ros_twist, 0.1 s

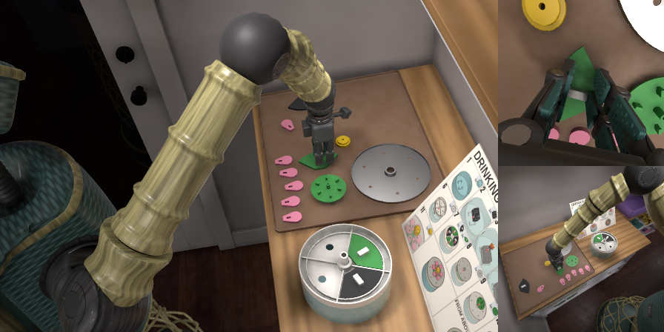R 755 -67 33, 0 1 -100, -57 -82 -1, 25. Base. Camera 90 -832 1142, 33 59 -74, 76 -63 -16

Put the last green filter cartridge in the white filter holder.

twist: {linear: {x: 0.001, y: -0.001, z: 0.083}, angular: {x: 0.00, y: 0.00, z: 0.00}}
gripper: {position: 0.000}
cmd_vel: {linear: {x: 0.000, y: 0.000}, angular: {z: 0.00}}
